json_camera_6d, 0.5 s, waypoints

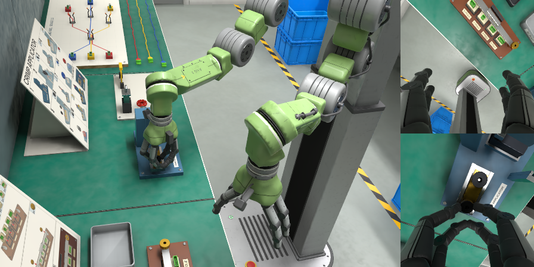R -117 81 1211, -7 78 62, 80 -33 50, 18, tips 18 -17 146, 18 17 146, -18 4 145, -18 -5 145. L 107 185 876, -6 78 63, -82 -40 41, 126, tips 18 74 147, 18 -74 147, -18 -74 147, -18 74 147. Base. Camera 1681, 7 -78 -62
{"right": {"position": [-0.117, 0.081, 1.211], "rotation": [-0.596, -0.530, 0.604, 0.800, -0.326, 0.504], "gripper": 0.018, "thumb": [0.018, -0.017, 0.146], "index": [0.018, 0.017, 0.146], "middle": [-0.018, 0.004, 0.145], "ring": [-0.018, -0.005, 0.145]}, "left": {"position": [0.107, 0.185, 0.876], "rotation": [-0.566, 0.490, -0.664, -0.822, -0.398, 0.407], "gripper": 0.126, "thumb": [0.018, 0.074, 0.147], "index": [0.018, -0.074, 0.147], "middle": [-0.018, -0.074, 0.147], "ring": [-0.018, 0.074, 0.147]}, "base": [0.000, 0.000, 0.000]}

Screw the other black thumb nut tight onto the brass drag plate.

{"right": {"position": [-0.123, 0.082, 1.209], "rotation": [-0.273, -0.614, 0.741, 0.959, -0.117, 0.257], "gripper": 0.003, "thumb": [0.019, 0.010, 0.132], "index": [0.018, -0.020, 0.124], "middle": [-0.018, -0.031, 0.120], "ring": [-0.018, 0.030, 0.121]}, "left": {"position": [0.107, 0.185, 0.876], "rotation": [-0.565, 0.489, -0.664, -0.822, -0.397, 0.408], "gripper": 0.126, "thumb": [0.018, 0.074, 0.147], "index": [0.018, -0.074, 0.147], "middle": [-0.018, -0.074, 0.147], "ring": [-0.018, 0.074, 0.147]}, "base": [0.000, 0.000, 0.000]}
